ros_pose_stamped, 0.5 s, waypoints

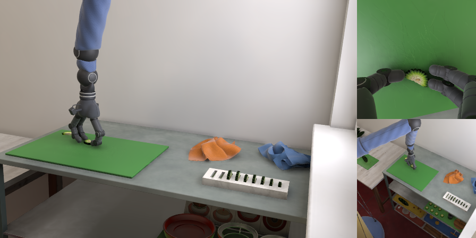R 329 -788 12, 1 1 -100, 94 35 1, 46, tips 0 -35 159, 15 34 161, -15 34 161. Base. Camera -1106 -301 515, 82 -51 -26, -52 -85 5
pose: {position: {x: 0.3286, y: -0.7884, z: 0.0116}, orientation: {x: 0.572, y: 0.820, z: 0.006, w: 0.003}}
gripper: {position: 0.0462}
thumb: {thumb_x: 0.0000, thumb_y: -0.0347, thumb_z: 0.1594}
index: {index_x: 0.0152, index_y: 0.0335, index_z: 0.1611}
middle: {middle_x: -0.0152, middle_y: 0.0344, middle_z: 0.1610}
base: {forward: 0.0000, left: 0.0000, turn_left: 0.000}

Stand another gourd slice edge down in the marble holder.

pose: {position: {x: 0.3275, y: -0.7891, z: 0.0160}, orientation: {x: 0.572, y: 0.820, z: 0.004, w: 0.002}}
gripper: {position: 0.0287}
thumb: {thumb_x: 0.0000, thumb_y: -0.0314, thumb_z: 0.1581}
index: {index_x: 0.0152, index_y: 0.0302, index_z: 0.1598}
middle: {middle_x: -0.0152, middle_y: 0.0303, middle_z: 0.1596}
base: {forward: 0.0000, left: -0.0001, turn_left: 0.000}
